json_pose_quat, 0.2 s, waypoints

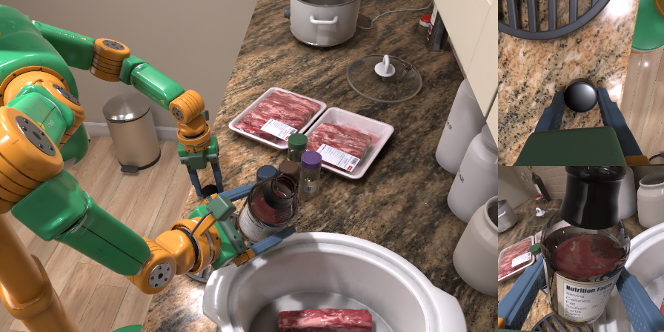R 299 -382 221, 93 13 -33, -2 -91 -42, 73. L 339 -102 19, 7 -7 -100, -80 59 -10, 39. Camera 22 -729 716, 42 61 -67, 80 -59 -3
{"right": {"position": [0.299, -0.382, 0.221], "rotation": [0.172, -0.805, 0.130, -0.552], "gripper": 0.073}, "left": {"position": [0.339, -0.102, 0.019], "rotation": [0.016, -0.448, 0.893, -0.047], "gripper": 0.039}}

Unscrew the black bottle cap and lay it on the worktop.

{"right": {"position": [0.299, -0.382, 0.223], "rotation": [0.172, -0.805, 0.130, -0.553], "gripper": 0.063}, "left": {"position": [0.339, -0.101, 0.019], "gripper": 0.029}}
